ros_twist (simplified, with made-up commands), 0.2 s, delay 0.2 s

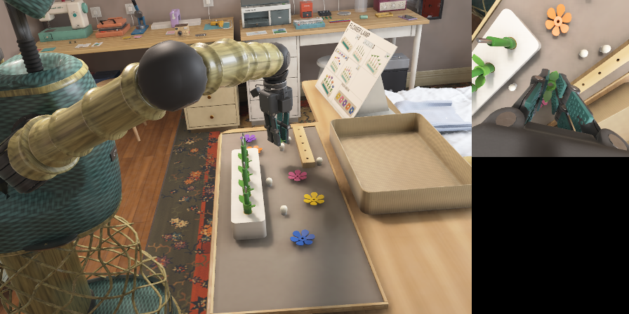R 688 5 107, 1 0 -100, 85 53 1, 16. Base. Camera 616 -1110 673, -4 87 -49, 100 0 -9

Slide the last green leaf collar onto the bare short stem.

twist: {linear: {x: -0.154, y: -0.014, z: 0.094}, angular: {x: 0.01, y: 0.00, z: 0.06}}
gripper: {position: 0.000}
cmd_vel: {linear: {x: 0.000, y: 0.000}, angular: {z: 0.00}}
